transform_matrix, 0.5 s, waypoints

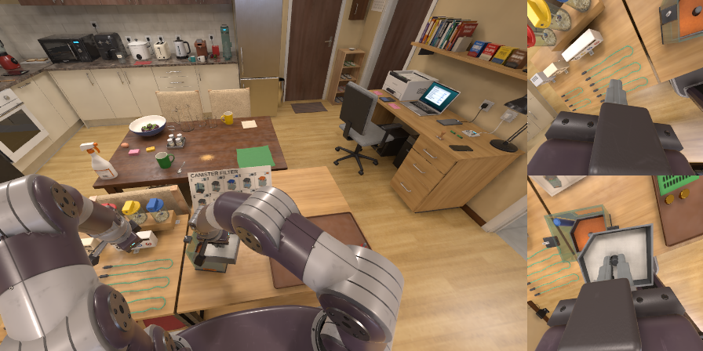R 393 96 1014, 21 -4 -98, -21 -98 0, 13. L 414 379 1052, 26 14 -95, -64 -71 -28, 0. Base. Camera 23 -11 1690, 72 -10 -69, -14 -99 0
right matrix: 0.956 -0.209 0.207 0.393 -0.205 -0.978 -0.041 0.096 0.211 -0.003 -0.978 1.014; gripper: 0.013
left matrix: 0.722 -0.640 0.264 0.414 -0.685 -0.714 0.143 0.379 0.097 -0.284 -0.954 1.052; gripper: 0.000
base: 0.000 0.000 0.000

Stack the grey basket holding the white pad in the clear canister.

right matrix: 0.952 -0.210 0.223 0.456 -0.203 -0.978 -0.052 0.163 0.229 0.004 -0.973 0.994; gripper: 0.000
left matrix: 0.722 -0.640 0.263 0.415 -0.685 -0.715 0.142 0.380 0.097 -0.283 -0.954 1.051
